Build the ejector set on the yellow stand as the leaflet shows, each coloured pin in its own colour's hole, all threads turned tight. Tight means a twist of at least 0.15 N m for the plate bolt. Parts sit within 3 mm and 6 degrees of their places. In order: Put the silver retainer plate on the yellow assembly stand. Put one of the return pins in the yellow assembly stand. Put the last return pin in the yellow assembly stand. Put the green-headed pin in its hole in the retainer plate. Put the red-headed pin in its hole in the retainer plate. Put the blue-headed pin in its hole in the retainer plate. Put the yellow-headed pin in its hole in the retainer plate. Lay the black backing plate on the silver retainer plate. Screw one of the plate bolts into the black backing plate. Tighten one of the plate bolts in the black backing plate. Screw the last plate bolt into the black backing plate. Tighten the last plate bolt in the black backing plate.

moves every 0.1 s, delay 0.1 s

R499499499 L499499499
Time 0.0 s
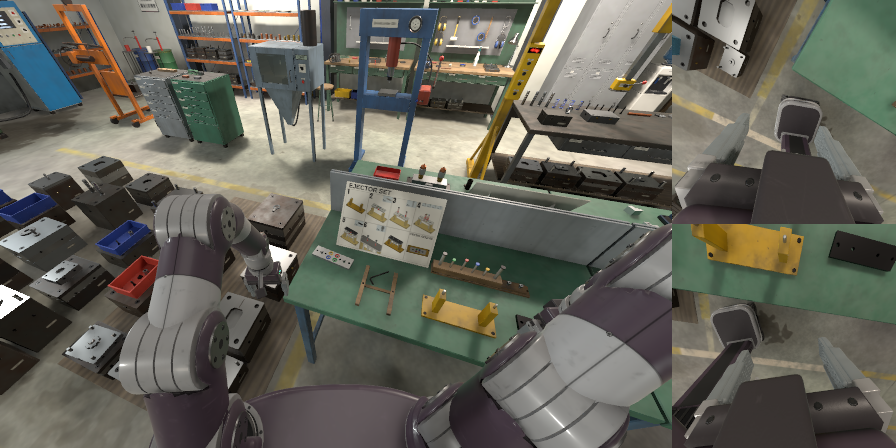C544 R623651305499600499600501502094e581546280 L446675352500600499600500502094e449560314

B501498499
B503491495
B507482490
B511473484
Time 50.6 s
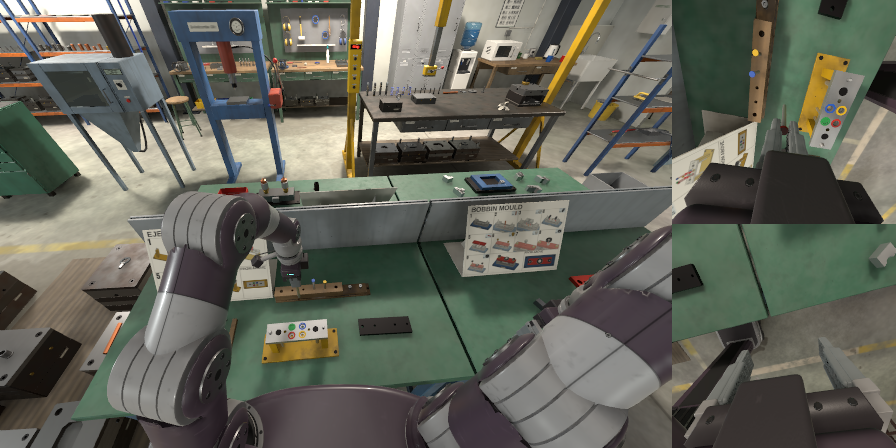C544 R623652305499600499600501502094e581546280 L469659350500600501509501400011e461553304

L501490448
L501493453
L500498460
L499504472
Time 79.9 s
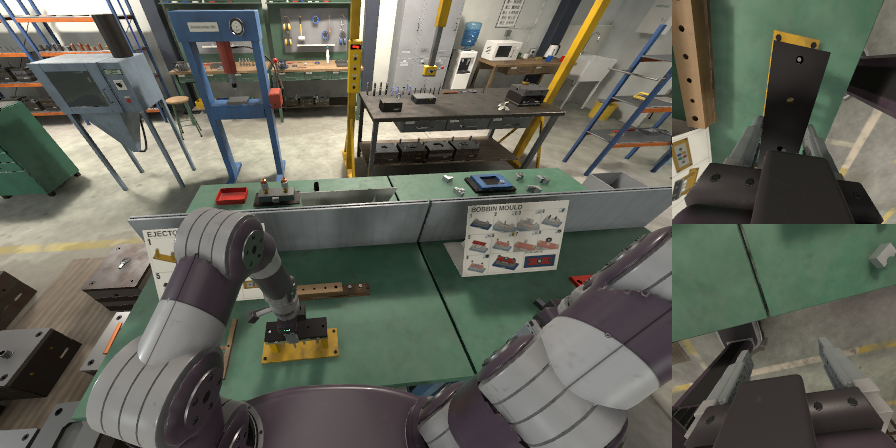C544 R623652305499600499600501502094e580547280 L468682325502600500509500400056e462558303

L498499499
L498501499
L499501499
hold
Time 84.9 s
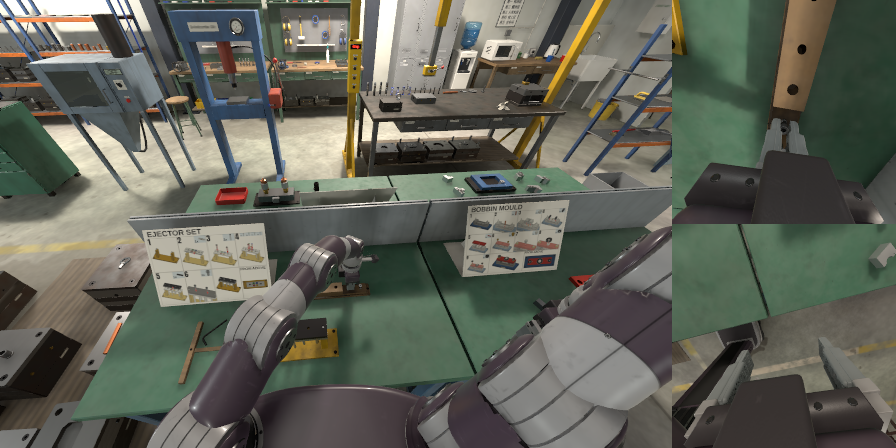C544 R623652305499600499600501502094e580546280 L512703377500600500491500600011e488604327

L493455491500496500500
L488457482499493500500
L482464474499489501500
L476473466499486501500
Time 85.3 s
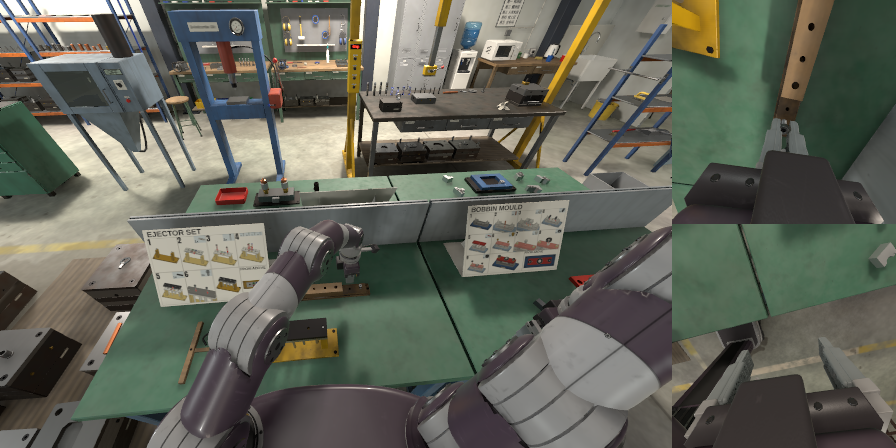C544 R623652305499600499600501502094e580546280 L510686373501600501485499599011e485586323

L473481462499484500500
L471486459499483500500
L470488457499482500500
L470488457499482501500
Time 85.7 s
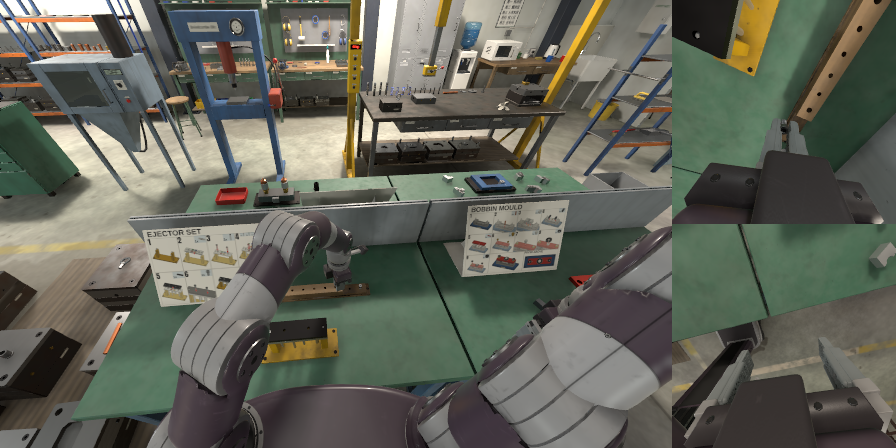C544 R623652305499600499600501502094e580547280 L500677359501600501464499593011e479569314

L470489458498482501500
L470489457498482500500
L470489457499482500500
L472492460499483501500
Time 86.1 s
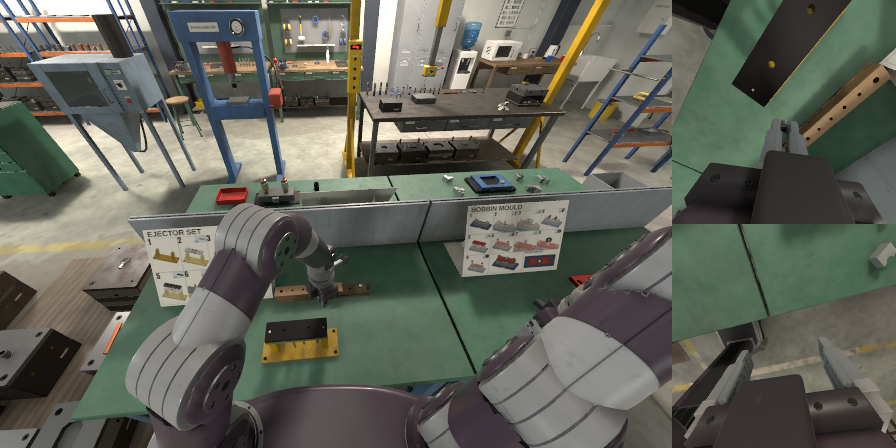C544 R623652305499600499600501502094e580547280 L488673341501600500441500581011e472558304

L477497466499485501500
L483503476499490500500
L490506487500494500500
L495506494
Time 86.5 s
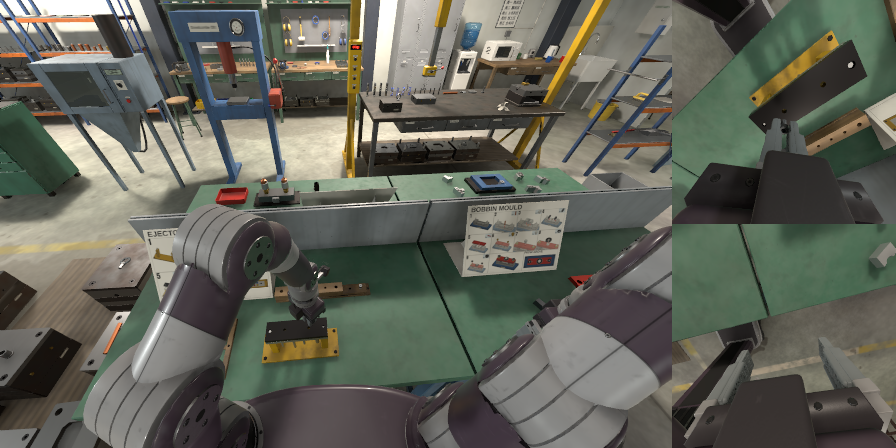C544 R623652306499600499600501502094e581547281 L480671328501600500426500567011e468552297

L498503498
hold
hold
hold
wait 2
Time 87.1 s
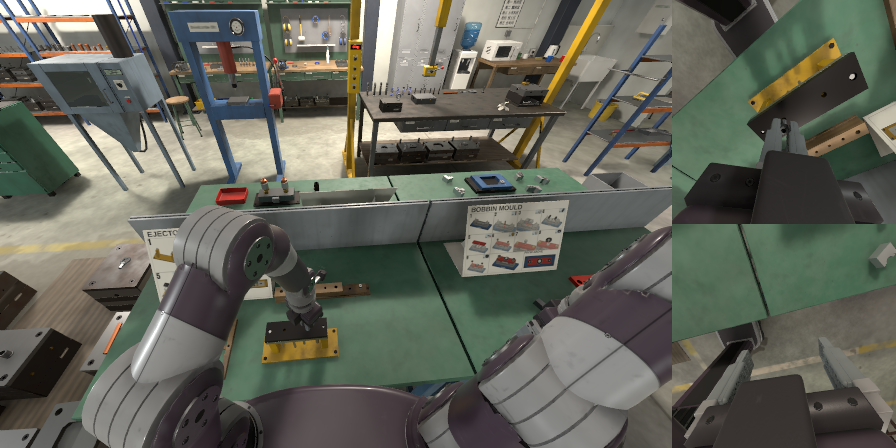C544 R623652305499600499600501502094e580547280 L479673326500600500424500565011e468553297

hold
L499501499
L499502500
Re500501500 L499504500e503502507
L499505500
L499504500
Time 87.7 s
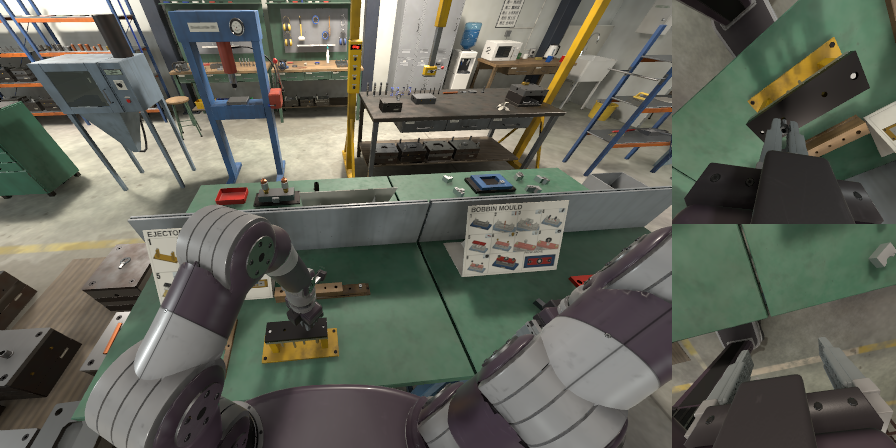C544 R623652305499600499600501502094e580547280 L479674326500600500424500565011e468554299

L499503500
L499504499
L499504499
hold
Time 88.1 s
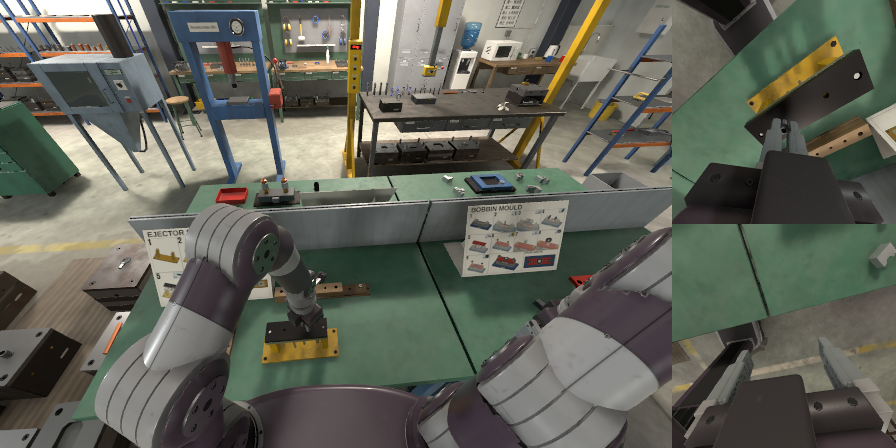C544 R623652305499600499600501502094e580547280 L479676327500600500424500565011e469555300

hold
hold
L499502499
L499504499
L499505499
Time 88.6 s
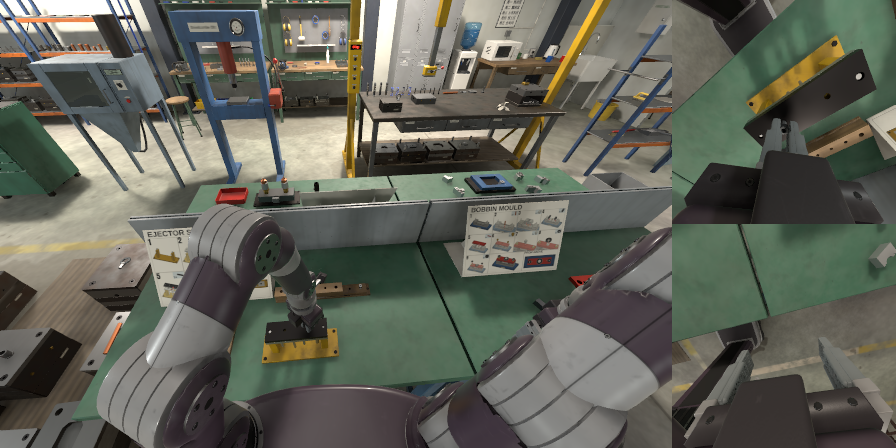C544 R623652305499600499600501502094e580547280 L479677327500600500424500565011e469556301

L499505499500504500500
L498503499500524500500
L498502499500546500500
L498502499500558501500
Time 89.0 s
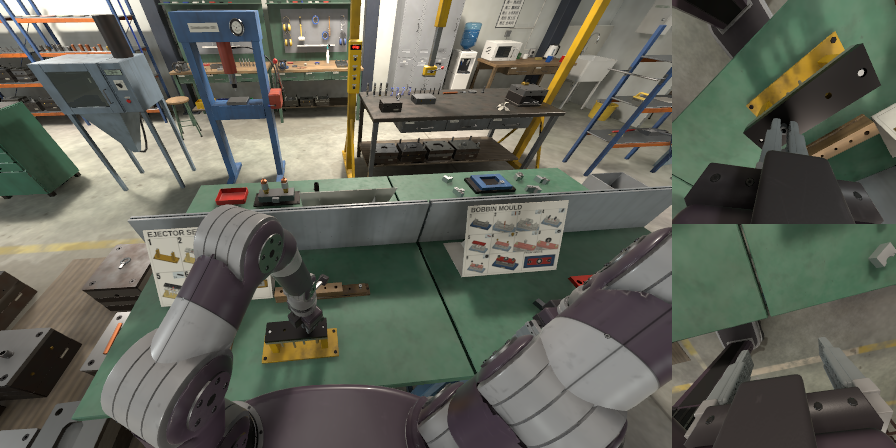C544 R623652306499600499600501502094e580547280 L479679327500600500434500575012e469557302

L498502499501560501500
L498502499501562500500
L498502499500561500500
L498502499500561501500
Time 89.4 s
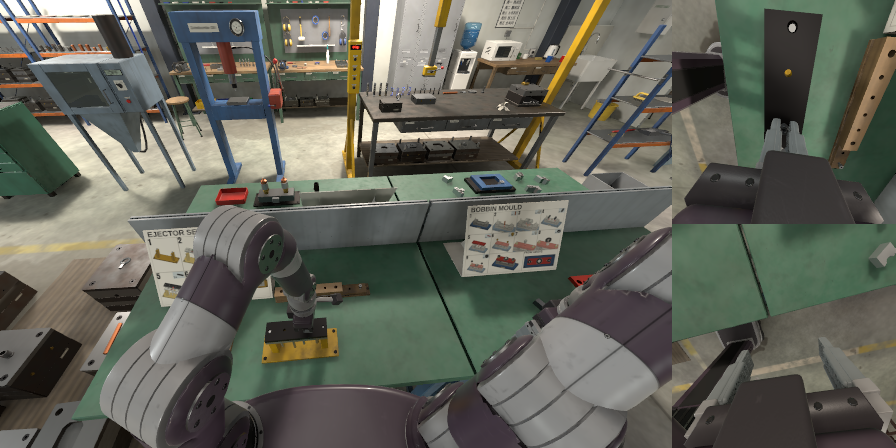C544 R623652306499600499600501502094e580547280 L479679327500600501513499599012e469557302

L498502500500561501500
L498502500500561501500
L498502500500561501500
L498502500501561501500
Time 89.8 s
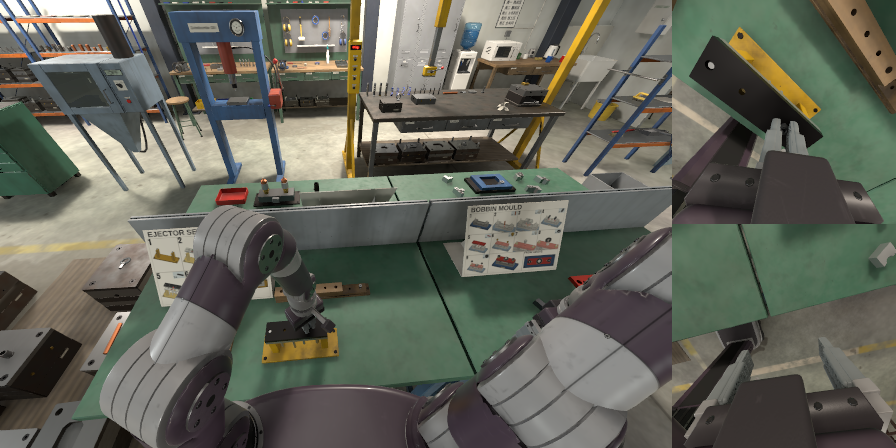C544 R623652306499600499600501502094e580547281 L479679327500600500585500553012e469557302

L498502500501560500500
L498502500500561500500
L498502500500561501500
L498502500501561501500
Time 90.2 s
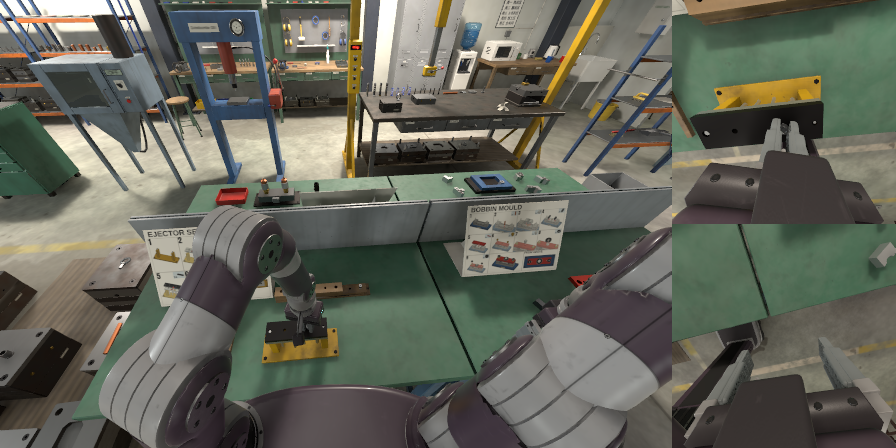C544 R623652306499600499600501502094e580547281 L479679326501600500595499468012e469557302

L499502500501560501500
L499502499501561501500
L499502499500562501500
L499502499500561500500
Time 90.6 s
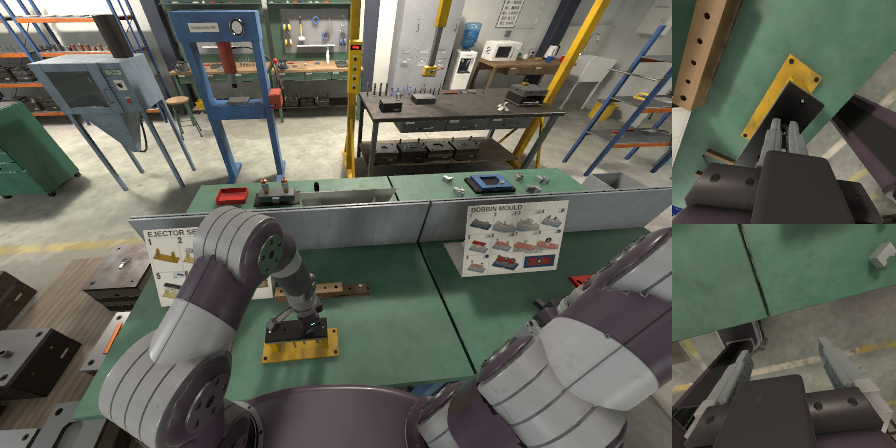C544 R623652306499600499600501502094e580547280 L479679327500600500537500407012e469557302

L499502499500561500500
L499502499501561500500
L499502498501561501500
L499502498501561501500
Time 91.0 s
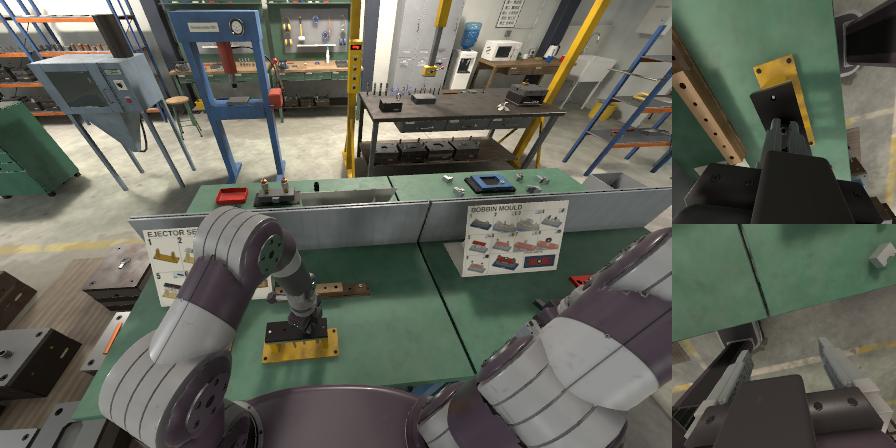C544 R623652305499600499600501502094e580547280 L479679326500600500451500413012e469557302

L499502498500561500500
L498502498500560500500
L498502498500557500500
L498502498500537500500
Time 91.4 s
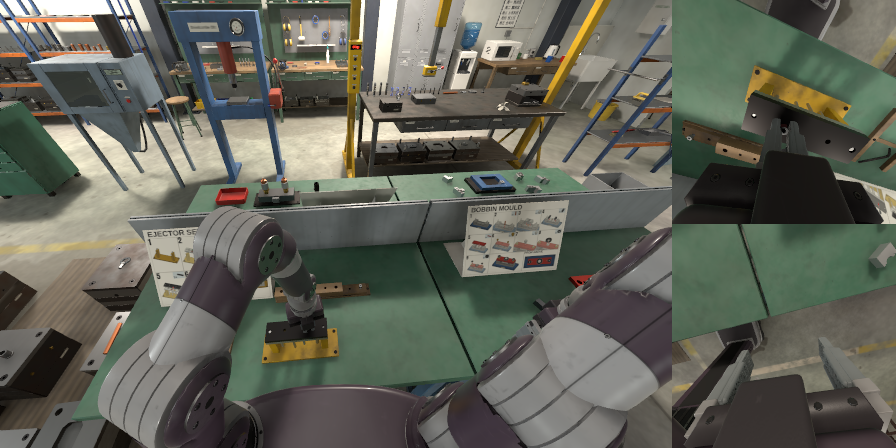C544 R623652305499600499600501502094e580547280 L479679326500600500402500482012e469557302

hold
hold
hold
L498502498499500501510
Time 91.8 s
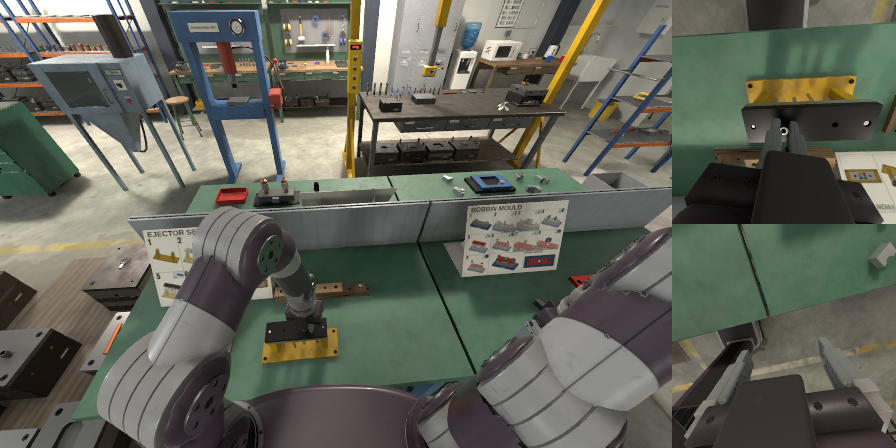C544 R623652305499600499600501502094e580547280 L479679327501600501401501514012e469557302

L498502498499500501508
hold
hold
L499499499501487499500
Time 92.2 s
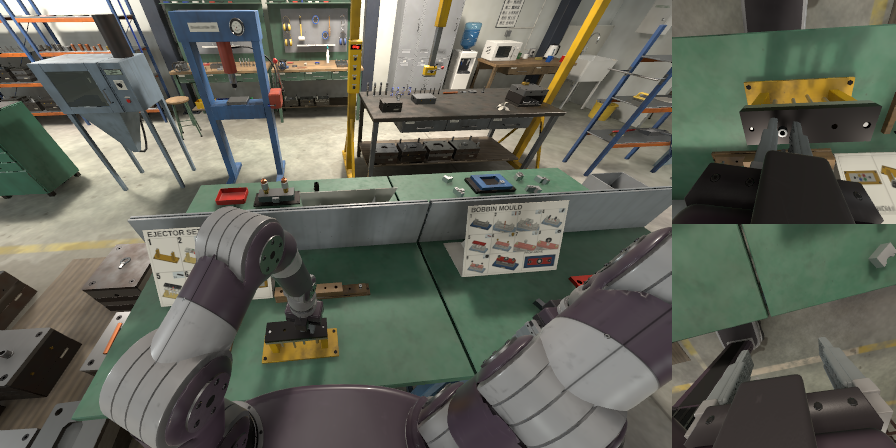C544 R623652305499600499600501502094e580547280 L478680326500600499401500514020e470558302

L499499499501464499500
L499499499500447500500
L499499499499441500500
L499499499499440499500
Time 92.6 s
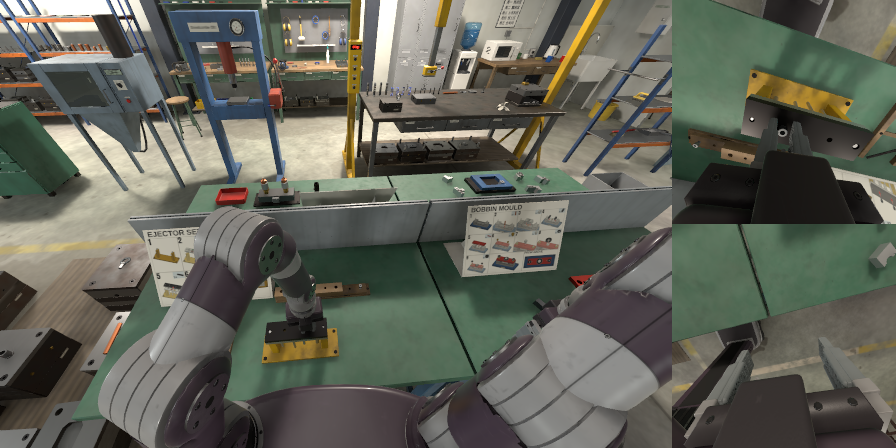C544 R623652305499600499600501502094e580547280 L479680326500600500405500470020e469558302

L499499499500440499500
L499499499500441500500
L499499499500441500500
L499499499499441500500
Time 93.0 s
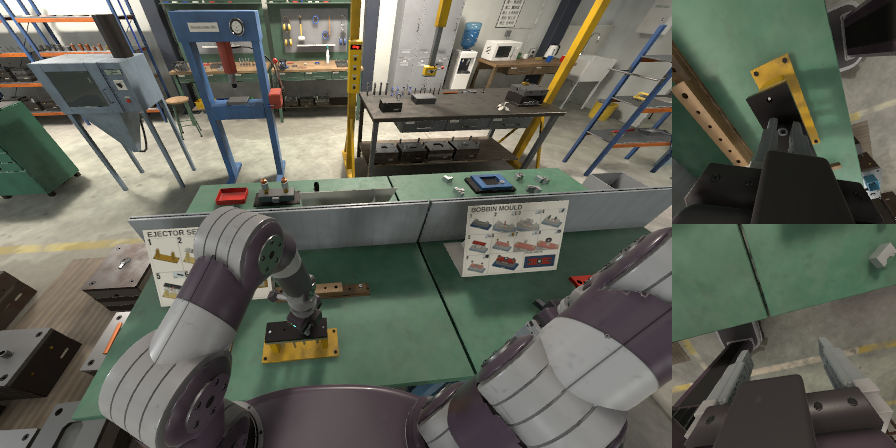C544 R623652305499600499600501502094e580547280 L479679326500600500462500408020e469557302

L499499499499441499500
L498500499500440499500
L498500499500440500500
L499499499500440500500
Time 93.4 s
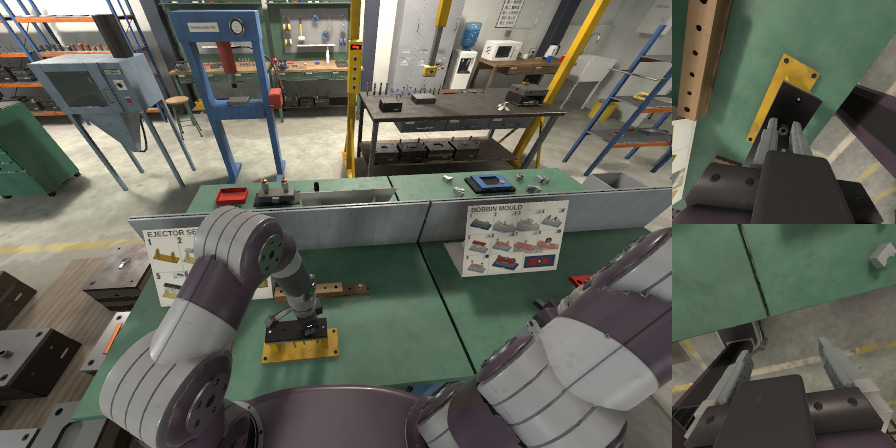C544 R623652305499600499600501502094e580547280 L479679326500600500546500411020e469557302

L500499499500441499500
L499499499500441499500
L499499499499440499500
L499499499499440499500
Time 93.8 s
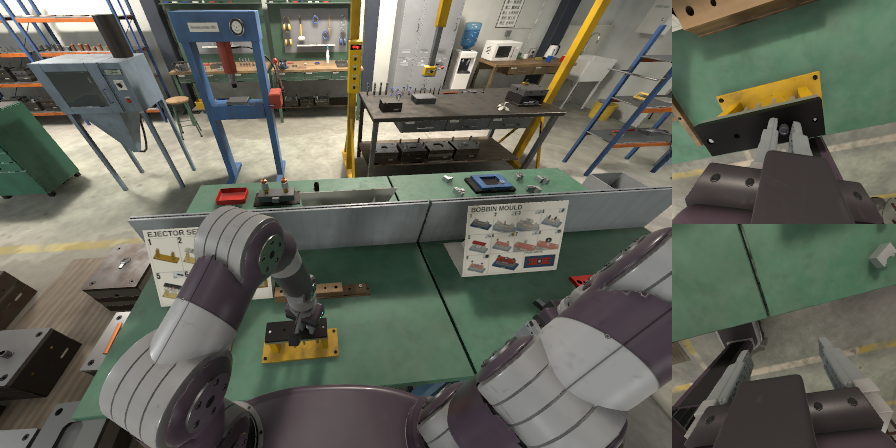C544 R623652305499600499600501502094e580547280 L479679326500600500598500478020e469557302

L499499499500441499500
L499499499500441500500
L499499500500440500500
L499499500500440499500
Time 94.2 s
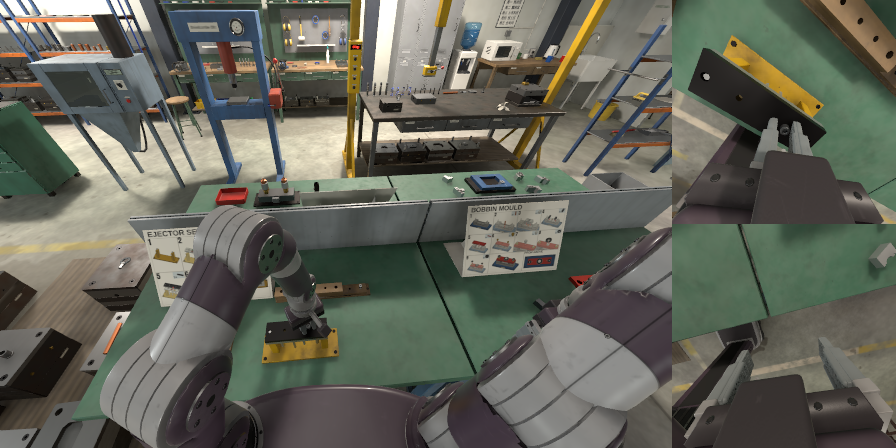C544 R623652305499600499600501502094e580547280 L479679326500600500573500569020e470557302

L499499499500441499500
L499499499500440499500
L499499499500440500500
L499499499500454500500
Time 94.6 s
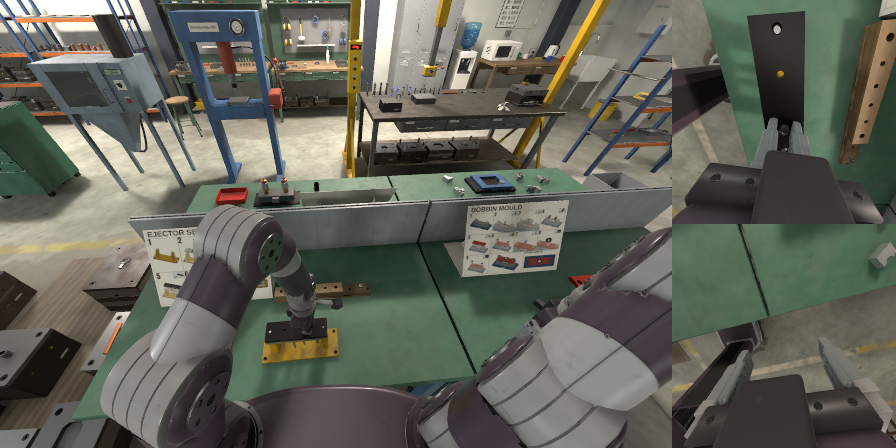C544 R623652305499600499600501502094e580547280 L479679326500600500505500600020e469557302

L499500499500477500500
hold
hold
hold
